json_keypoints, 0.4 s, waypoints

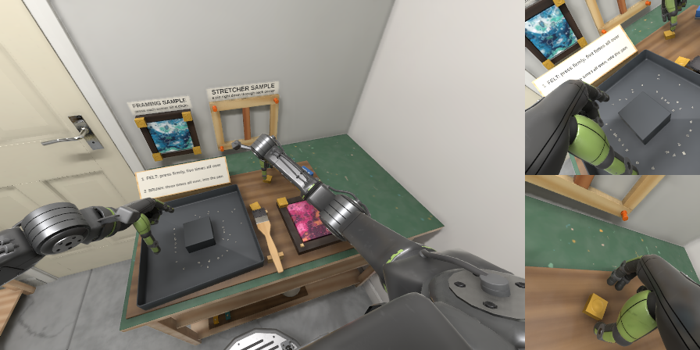R 643 -255 869, -1 0 -100, 79 -61 -1, 56, tips 15 11 124, 23 82 126, 6 82 125, -10 40 66, -21 39 60. L 446 120 960, -10 -28 -95, -94 33 0, 71, tips 16 12 123, 15 -106 124, 6 -44 74, -10 -40 67, -21 -39 60. Base. Camera 101 -28 1429, 66 -25 -71, -35 -94 0
{"right": {"points": [643.8, -255.3, 988.7, 612.5, -231.7, 869.1, 672.8, -278.2, 868.4], "thumb": [14.9, 11.1, 124.2], "index": [23.3, 82.1, 125.8], "middle": [6.3, 82.3, 125.2], "ring": [-10.0, 40.1, 65.9], "little": [-21.1, 39.5, 59.5]}, "left": {"points": [458.8, 153.4, 1074.8, 403.3, 134.8, 960.5, 489.6, 104.6, 960.1], "thumb": [15.5, 11.8, 123.1], "index": [14.8, -105.5, 123.7], "middle": [6.1, -43.8, 74.1], "ring": [-9.9, -39.8, 66.5], "little": [-20.9, -39.4, 60.0]}, "base": [0.0, 0.0, 0.000]}

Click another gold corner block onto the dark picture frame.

{"right": {"points": [643.7, -256.2, 983.4, 612.8, -231.7, 863.8, 673.4, -278.0, 863.0], "thumb": [14.9, 10.6, 124.3], "index": [23.3, 82.7, 125.7], "middle": [6.3, 82.9, 125.1], "ring": [-10.1, 40.0, 65.7], "little": [-20.8, 39.5, 59.6]}, "left": {"points": [458.4, 152.8, 1075.1, 403.1, 134.2, 960.8, 489.0, 104.1, 960.4], "thumb": [15.4, 11.8, 123.1], "index": [14.8, -105.5, 123.8], "middle": [5.7, -43.9, 74.1], "ring": [-9.9, -39.8, 66.2], "little": [-20.7, -39.4, 60.0]}, "base": [-0.1, 0.1, 0.000]}
